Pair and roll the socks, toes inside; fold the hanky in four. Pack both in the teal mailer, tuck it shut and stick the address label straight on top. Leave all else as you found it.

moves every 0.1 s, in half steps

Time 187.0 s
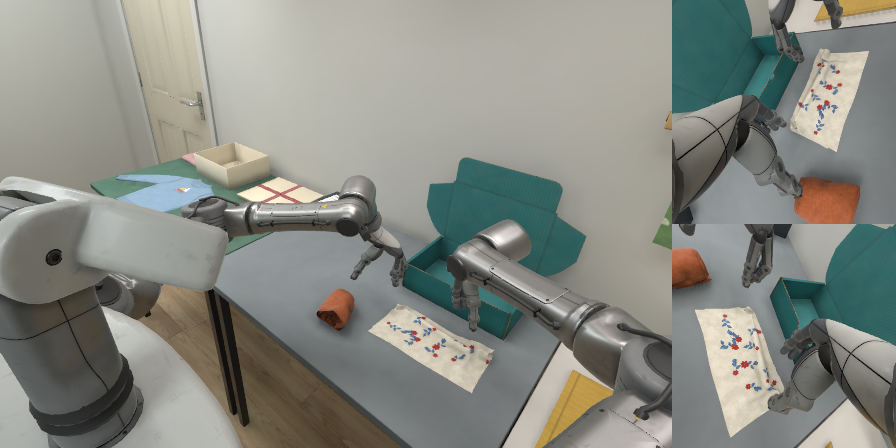C531 R574653408502597476499524597071t512507634i524594636m507595635r488596631e586587308 L526652438475597496405475483094t510505634i524397637m507393635r488393631e427612436

R454512502504438509500 L409498485495560493500
R455520498516438510500 L409500485497562487500
R458528496522438511500 L409504483498564483500
R459532499524438512500e501554496 L419504486497556485500
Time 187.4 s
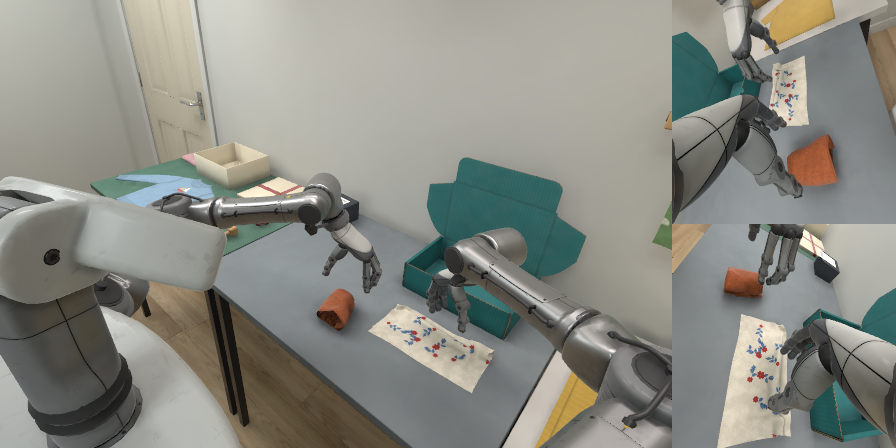C531 R565657409505599485456516588071t512507634i524594636m507595635r488596631e586594309 L508652435483598505405482527094t510505634i524397637m507393635r488393631e407611437

R459536499524438514500e495558503 L450504493496532491500
R466532498522444511500e492556506
R482520498513466507500
hold
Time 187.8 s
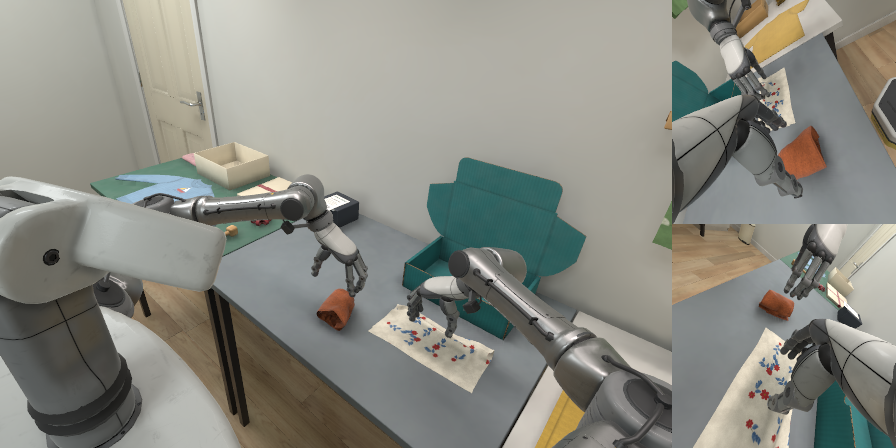C531 R558663410501600500426501567071t512507634i524594636m507595635r488596631e585604309 L502652435488599505410487541094t510505634i524397637m507393635r488393631e400611436

hold
hold
R498498498
hold
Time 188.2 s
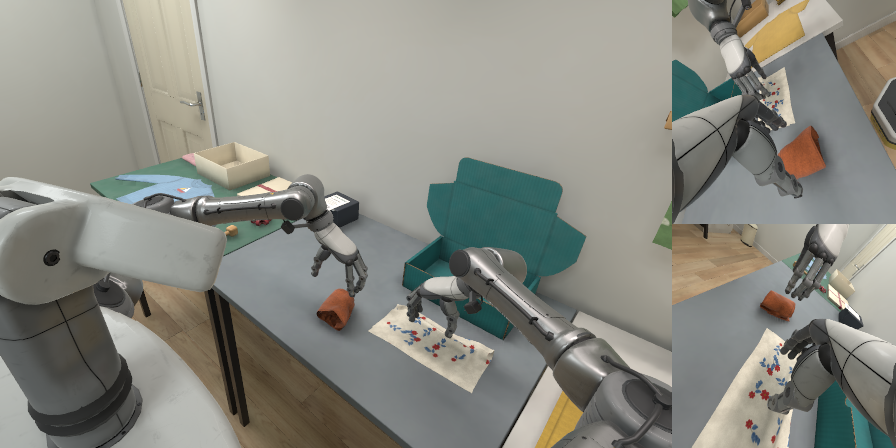C531 R558663410500600500426501567071t512507634i524594636m507595635r488596631e585604309 L502652435488599505409487540094t510505634i524397637m507393635r488393631e400611436

hold
R501498496 L501498496
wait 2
R502524498502500502500i500501500m500499500r500499500 L505530497i500494498
R506548501503498503500t501504500i500497500m500496500r500496500 L511560498t501497500i500495498m500504500r500504500
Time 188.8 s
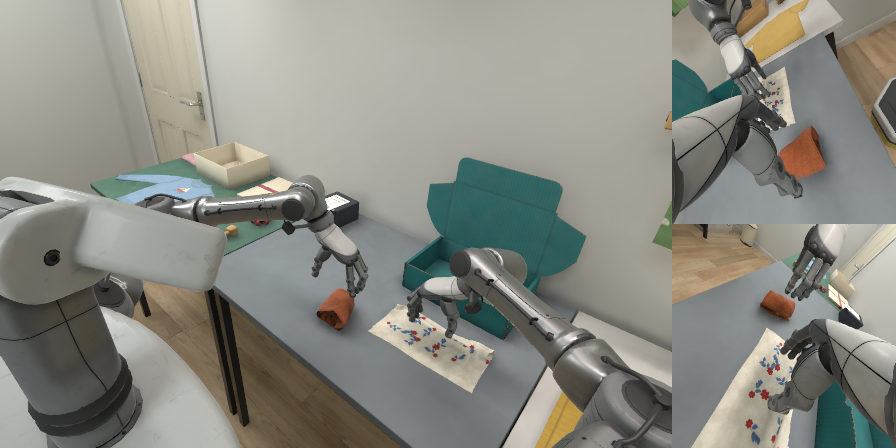C531 R558665410500600500426500567071t512507634i524594636m507595635r488596631e585605309 L502654434488599505409487540094t510505634i524396637m507393635r488393631e400613436

R507560504m500495500r500495500 L515574499t501494500i500499498m500507500r500507500
R507552504502498502500t501504500m500495500r500495500 L515566499t502491500i501503498m500510500r500510500
R504540501t501504500i500496500m500495500r500495500 L511560498t502490500m500511500r500511500
R500530498t501504500m500495500r500495500 L509552498t502490500i500506499m500511500r500511500
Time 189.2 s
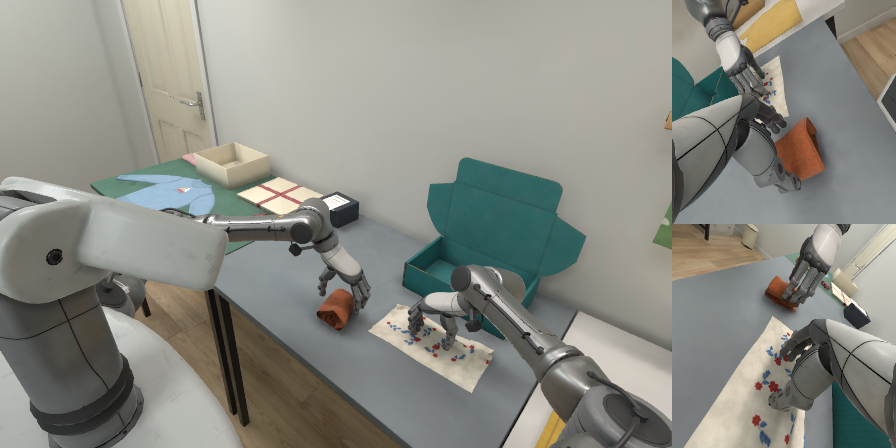C531 R559675412498600501425498566063t512511634i524591636m506589635r488590631e583613310 L505667435487599505409487540081t511497634i525398636m507401635r489401631e403621434

R498516498502500498500t501504500i500496500m500495500r500495500 L503544497t502490500i500508500m500511500r500511500
Rt501504500i500496500m500495500r500495500 L498532498t502490500i500510500m500511500r500511500
Ri500496500m500495500r500495500 L498518500t502490500i500511500m500512500r500511500
Rt501505500i500495500m500495500r500495500 Lt502490500i500511500m500511500r500511500
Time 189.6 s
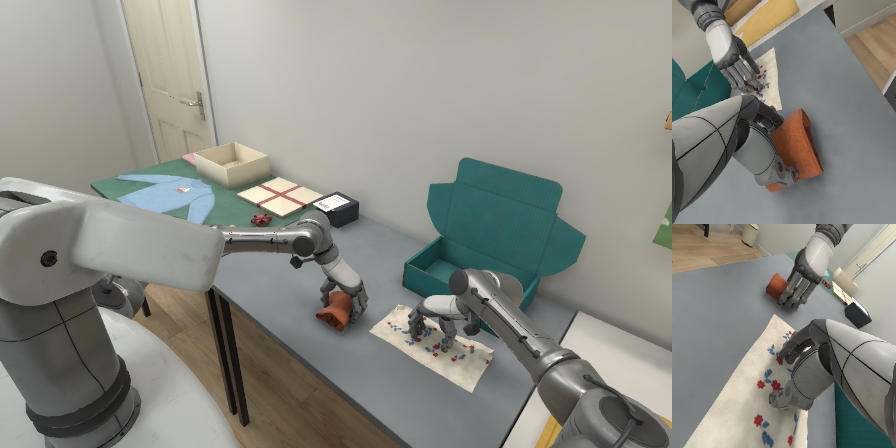C531 R559678412499600501425498566055t512513634i524586636m506583635r488583631e582614310 L505676435488599505409487540056t513485634i525409635m507417635r489417631e403624433

Ri500495500m500495500r500495500 Lt502491500i500511500m500505500r500505500
R499504496500500500500t501505500i500494500m500495500r500495500 Lt501491500i500511500m500504500r500504500
Rt501505500i500494500m500495500r500495500 Lt500496499i500503499m500503499r500503500
Rt501505500i500494500m500495500r500495500 Lt501483496i499508498m500509498r500505500
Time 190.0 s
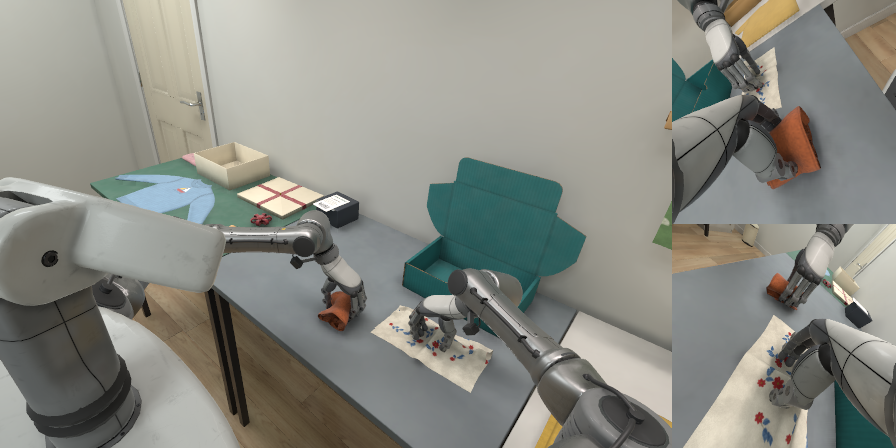C531 R559678412500600501425499566046t513517634i524581636m506577635r489577631e582613310 L505676435488599505409487540040t514478634i525421635m507423636r489423631e403624433

R501504496498500500500t501505500i500494500m500495500r500495500 Lt503471492i499514497m500513497r500505500
Rt501505500i500493500m500495500r500495500 Lt503469491i499516497
Rt501505500i500493499m500495500r500495500 Lt501479494i499512498m499509498r500504500
Rt501505500i500493499m500495500r500495500 Lt500490498i499507499m499508499r500506500
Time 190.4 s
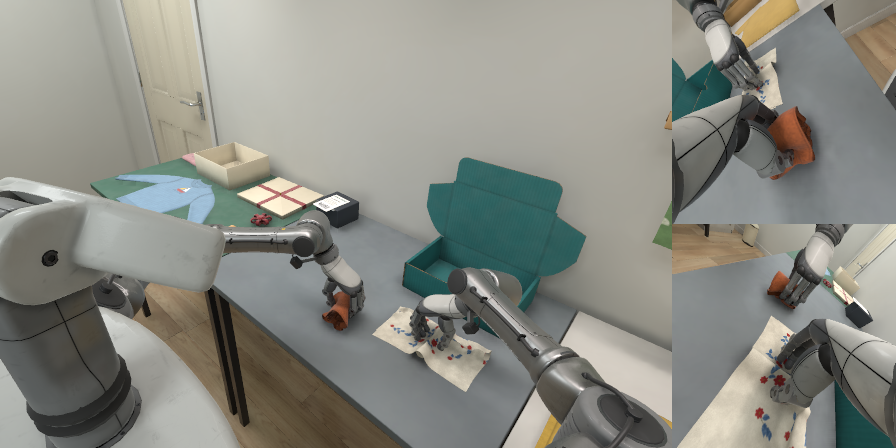C531 R559678412499600501425499566036t514521634i525575636m506571635r489571631e582613311 L505676435488599505409487540014t517461631i524430634m507431634r489428632e403624433

Rt501505500i500493500m500495500r500495500 Lt499496500i500503500m500507499
R499504496498500498500t501505500m500495500r500495500 Lt499498500i500502500m500506499r500506500
Rt501505500i500496500m500495500r500495500 Lt499499500m500505499r500505500
Rt501505500i500494500m500495500r500495500 Lt499500500i500501500
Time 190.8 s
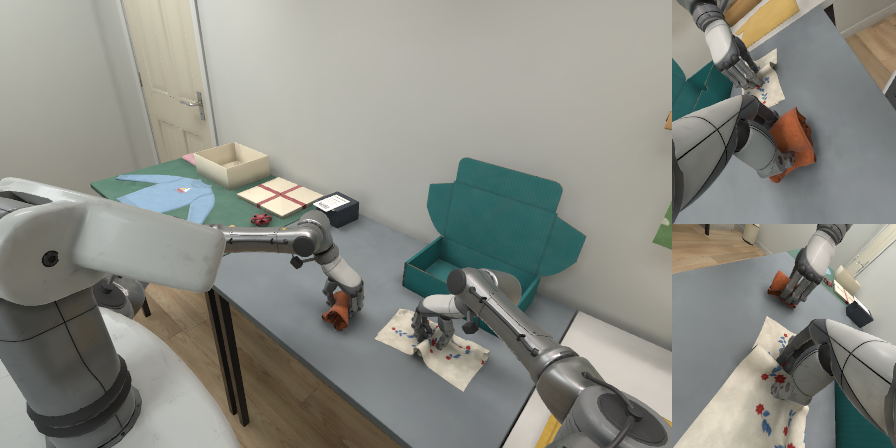C531 R559677412500600500425500566025t514526634i524569636m506565635r489565631e582613311 L505676435488599505409487540017t516465633i524430634m506433635r489434632e403624433

R501504496498500500500t501505500i500494500m500495500r500495500 Lt499501501i500500501m500504500
Rt501506500i500494500m500495500r500495500 Lt499501501i500499501r500502499
Rt501506500i500493500m500495500r500495500
Rt501506500i500493500m500495500r500495500 Li500501500r500502499
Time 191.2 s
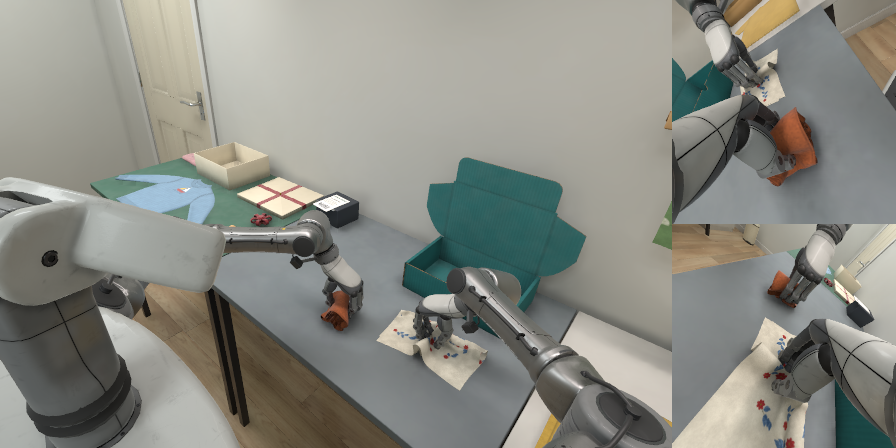C531 R559677412500600500425500566016t515530634i525563636m506560635r489560631e582613311 L505676435488599505409487540020t515469634i524429635m506435636r489436632e403624433

Rt501506500i500493500m500495500r500495500 Lt500499500m500503499r500502500
Rt501506500i500493499m500495500r500495500
Rt501506500i500493499m500495500r500495500 Lr500502500
Rt501507500m500495500 L498502498
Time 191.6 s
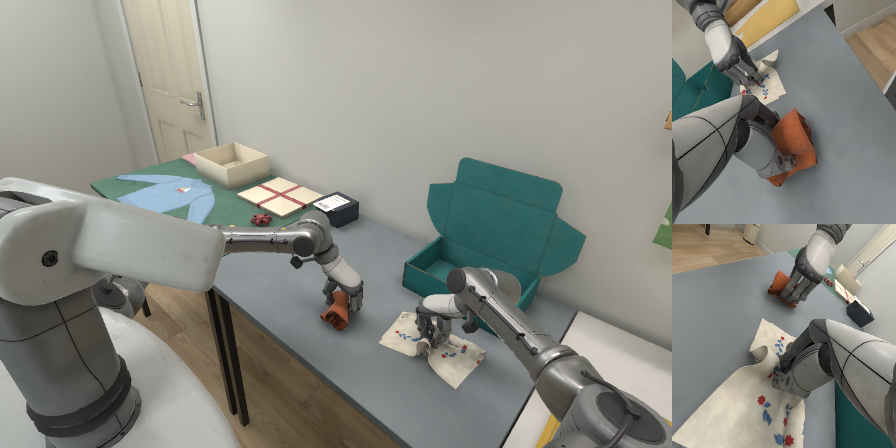C531 R559677412500600500425501566003t516535635i525555636m506554635r489553632e582613311 L505676435488599505409487540021t515469634i524430635m506435636r489437632e403624433

Rt501508500m500497500 Li501500500
Rt501505499 Lt500499500
Rt502516495i498493497m500495497
Rt503528489i496487494m499492495
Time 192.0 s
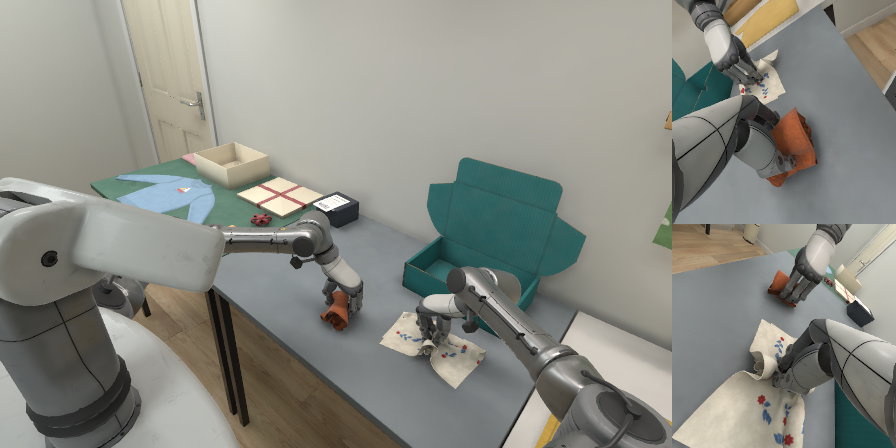C531 R559677412501600500425501566000t516536636i525552635m507552636r489551632e582613311 L505676435488599505409487540021t515470634i525430635m506435636r488438632e403624433

Rt505538483i494481491m499489494
Rt505538483
Rt505538483
Rt505538483
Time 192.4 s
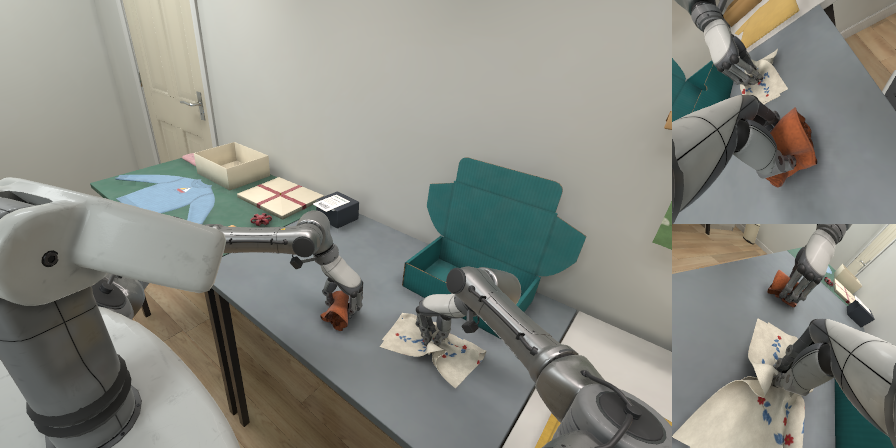C531 R559677412501600500425501566000t516537635i525550634m509552636r489551632e582613311 L505676435488599505409487540021t515470634i525430635m506435636r488438632e403624433

Rt505538483i494483492
Rt505538483
Rt505538483
Rt505538483
Rt505538483
Rt505538483
Rt505538483
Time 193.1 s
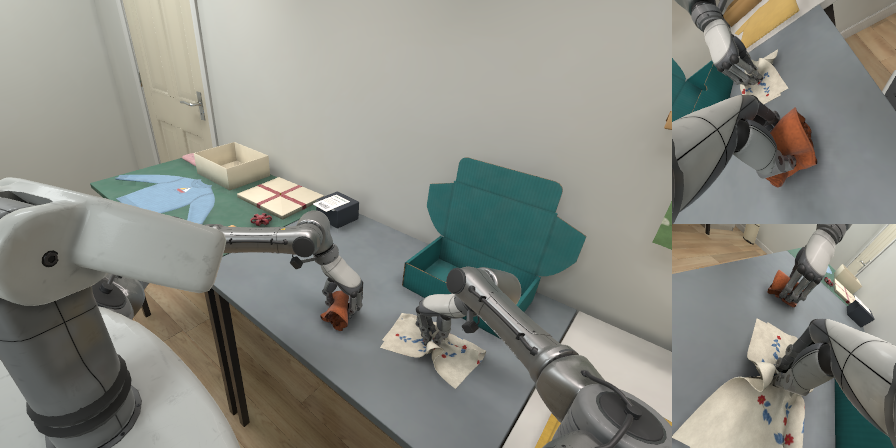C531 R559677412501600500425501566000t516537635i525551635m509552636r489551632e582613311 L505676435488599505409487540021t515470634i525430635m506435636r488438632e403624433

R501496496t505538483e499492506 L500494498
R504470493t505538483 L500474498
R506440491t505537483 L500454500
R507422487t505537483 L498444498
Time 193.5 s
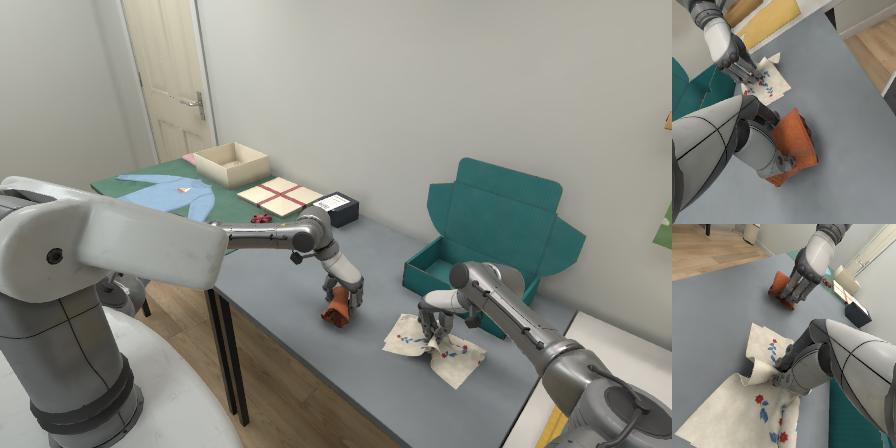C531 R560672411501600499425501566000t516537635i525551635m509553636r489551632e584609310 L505672435488599505409487540021t515470635i525430635m506436636r488438632e403622434

R507422487t505537483 L499442496
R509424490t505537483 L499442496m500502500r500501500
R509426490t505537483e505462495 L500444498
R510426490t505537483e504456499 L500444498
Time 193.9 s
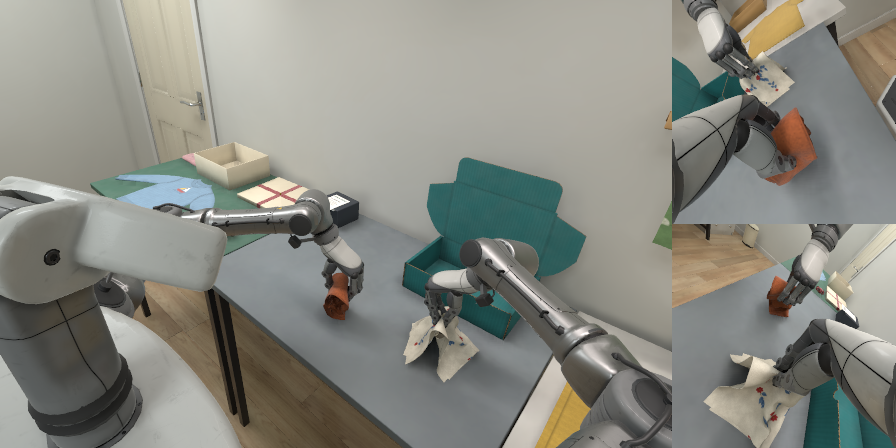C531 R562656409501600500425501566000t516537635i525551635m509553636r489551632e586601308 L505660435488599505409487540021t515470635i525430635m506436636r488438632e403616435

R509434490t505537483 L500450498
R504460493t505537483 L500470498r500501499
R501484496t505537483 L500488498m500502499
Rt505537483 Lt500497500
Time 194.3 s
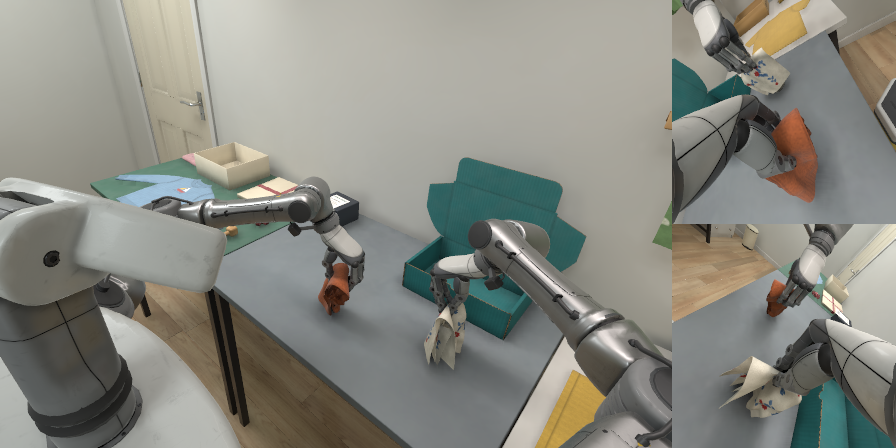C531 R563647408501600500425501566000t516537635i525551635m509553636r489551632e587595307 L505654435488599505409487540021t515470635i525430635m507437636r488439631e404613436

Rt505537483 Lr500501500
Rt505537483
Rt505537483 Li500501500m500502500
Rt505537483 Lr500502500
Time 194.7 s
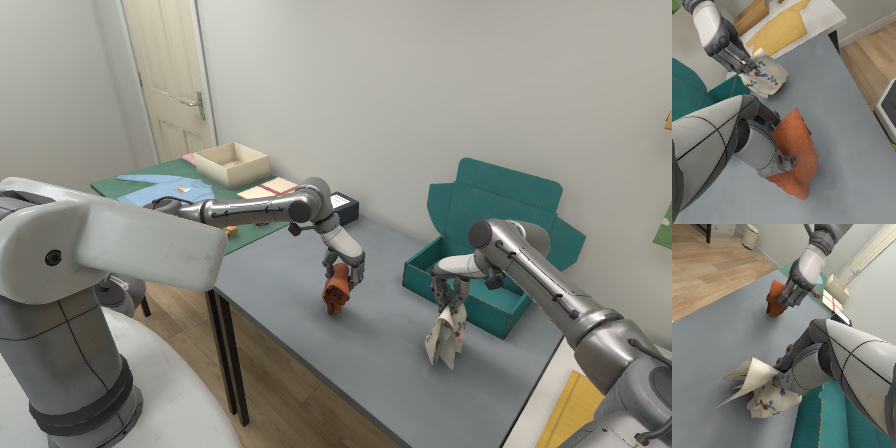C531 R563648408500600499425501566000t516537635i525551635m509553636r489551632e587595307 L505654435488599505409487540021t515470635i525430635m507437636r488439631e404613436

Rt505537483
Rt505537483 Lt501496499i500502500m500503499
Rt505537483
R498498498502500500500t505537483
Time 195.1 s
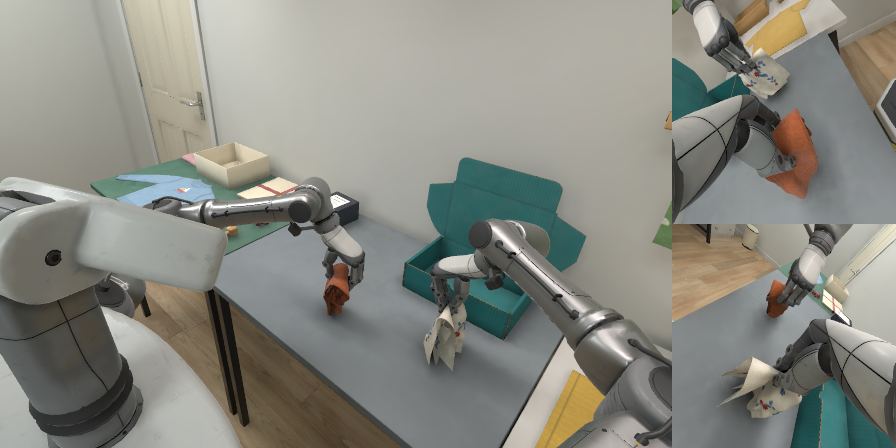C531 R563648408500600499425501566000t516537635i525551635m509553636r489551632e587595307 L505654435488599505409487540019t515470635i525431636m507437636r488440632e404613436

Rt505537483
Rt505537483
Rt505537483
Rt505537483
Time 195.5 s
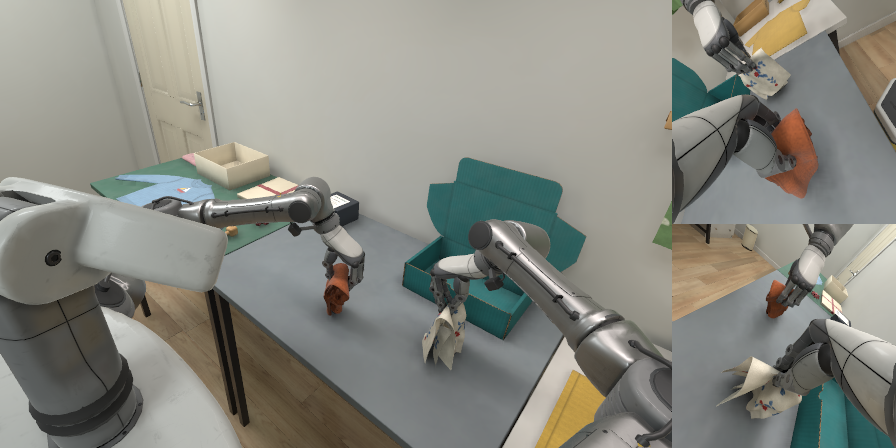C531 R563648408500600500425500566000t516537635i525551635m509553636r489551632e587595306 L505654435488599505409487540019t515470635i525431636m507437636r488440632e404613436

Rt505537483
Rt505537483
Rt505537483
Rt505537483
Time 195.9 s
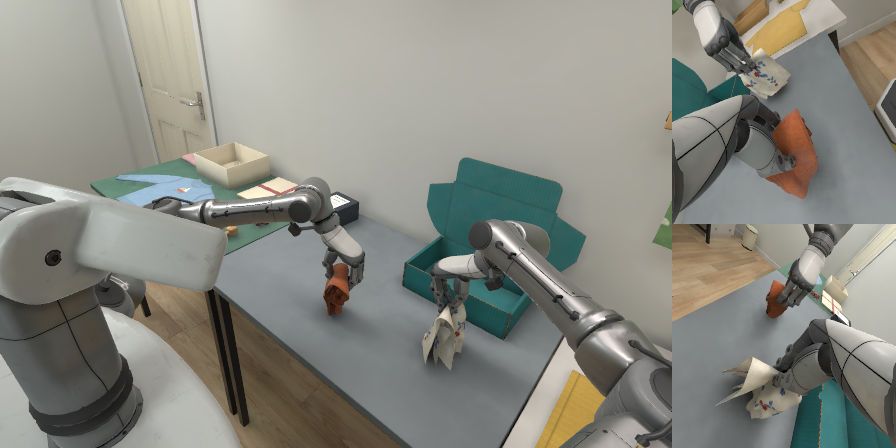C531 R563648408500600500425500566000t516537635i525551635m509553636r489551632e587595306 L505654435488599505409487540019t515470635i525431636m507437636r488440632e404613436

Rt505537483
Rt505537483
Rt505537483
Rt505537483
